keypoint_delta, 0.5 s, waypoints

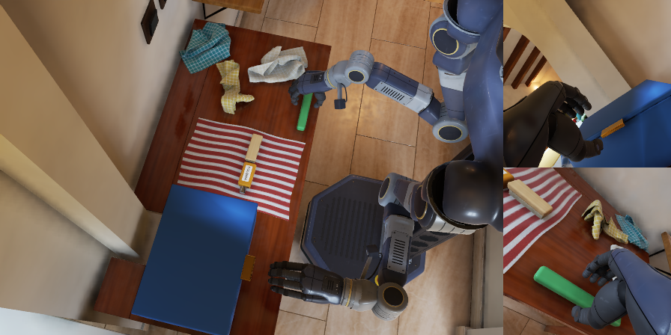R 192 1190 696, 1 100 0, -97 1 24, 48, tips 15 15 124, 21 78 126, 4 78 125, -12 79 122, -28 81 110. L 92 1031 154, -75 64 17, 62 77 -15, 50, tips 15 -14 124, 21 -79 126, 4 -80 125, -12 -80 122, -27 -82 109. Base. Camera 1233, 2 93 37, 100 -2 0

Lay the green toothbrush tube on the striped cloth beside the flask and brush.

R501522500495499501504499499t500500500i500500500m500499500r500499500l500499500 L500500500503503500497496501t500500500i500500500m500500500r500500500l500500501 B500500500
